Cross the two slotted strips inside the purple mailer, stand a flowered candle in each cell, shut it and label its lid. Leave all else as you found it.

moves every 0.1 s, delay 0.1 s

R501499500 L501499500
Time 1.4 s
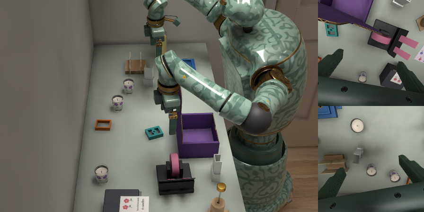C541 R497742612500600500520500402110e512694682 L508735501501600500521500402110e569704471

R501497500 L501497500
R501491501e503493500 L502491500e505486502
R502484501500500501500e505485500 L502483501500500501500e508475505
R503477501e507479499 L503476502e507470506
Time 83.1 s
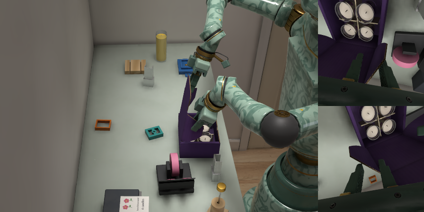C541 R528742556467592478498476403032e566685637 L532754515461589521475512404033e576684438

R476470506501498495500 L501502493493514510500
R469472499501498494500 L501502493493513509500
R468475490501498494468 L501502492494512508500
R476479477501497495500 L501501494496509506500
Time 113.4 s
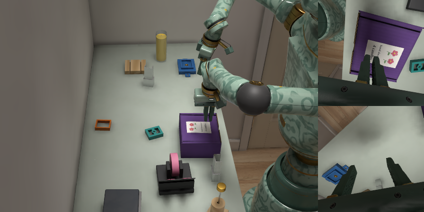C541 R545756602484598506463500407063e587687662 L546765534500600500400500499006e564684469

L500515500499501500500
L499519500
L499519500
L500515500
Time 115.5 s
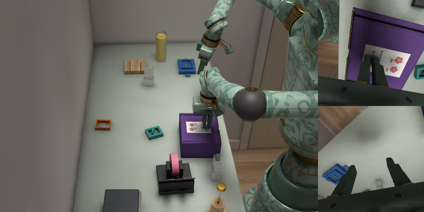C541 R545756602484598506463500407063e587687662 L545773534500600500400500500006e563690470

L482497499
L485502500
L492506500
L497505500
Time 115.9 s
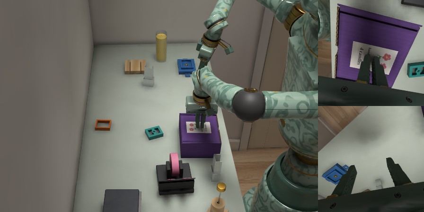C541 R545756602484598506463500407063e587687662 L538774534500600500400500500006e563692471

L499503500
L500501500
L499500500
L496496500
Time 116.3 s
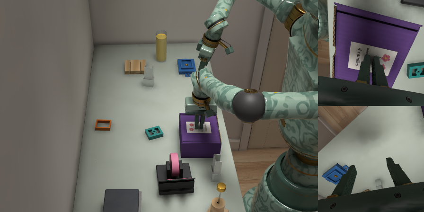C541 R545756602484598506463499407063e587687662 L538774534500600500400500500006e563693471

L491493500
L486495500
L483500500
L488504500
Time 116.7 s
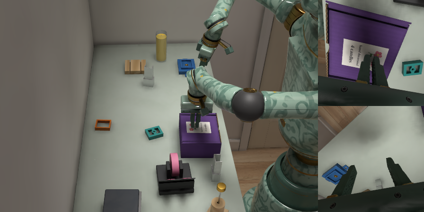C541 R545756602484598506463500407063e587687662 L532773534500600500400500500006e563693473

L495506500
L499504500
hold
hold
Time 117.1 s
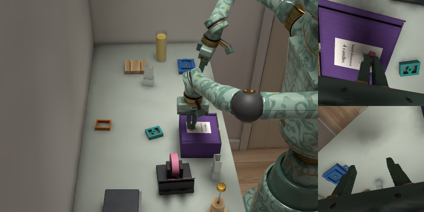C541 R545756602484598506463499407063e587687662 L531774534500600500400500500006e563695474

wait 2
L500498500
L501491499
L502479496
L503469491
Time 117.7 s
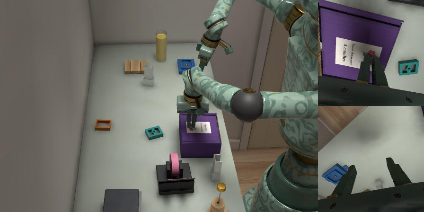C541 R545756602484598506463500407063e587687662 L531772534500600500400500500006e563694473

L505464480
L508464470
L510469462e513475463
L510475460500500500540
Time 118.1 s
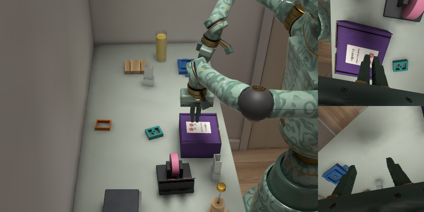C541 R545756602484598506463499407063e587687662 L534755521499600501400499500006e567681459

L508483468500500499540
L505490479500500499540
L503496490499500500540
L501498497499500500540
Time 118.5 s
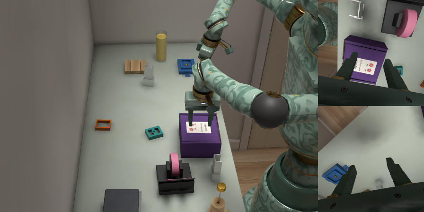C541 R545756602484598506463499407063e587687662 L536750512500600501400500500069e571678450

L501499499500500499526
hold
hold
L500500500
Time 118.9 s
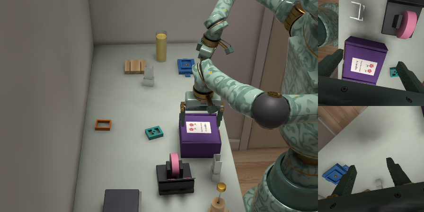C541 R545756602484598506463500407063e587687662 L536750511500600501400500500110e571678450

hold
hold
hold
hold
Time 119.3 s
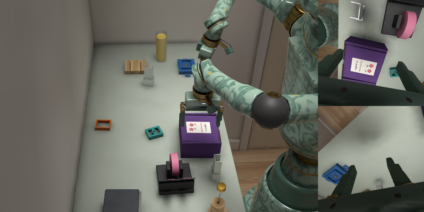C541 R545756602484598506463500407063e587687662 L536750511500600501400500500110e571678450

hold
hold
hold
hold
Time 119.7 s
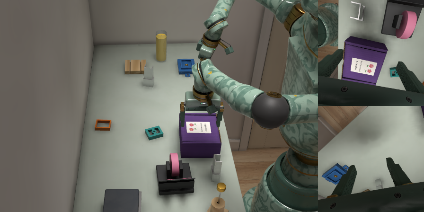C541 R545756602484598506463500407063e587687662 L536750511500600501400500500110e571678450

done
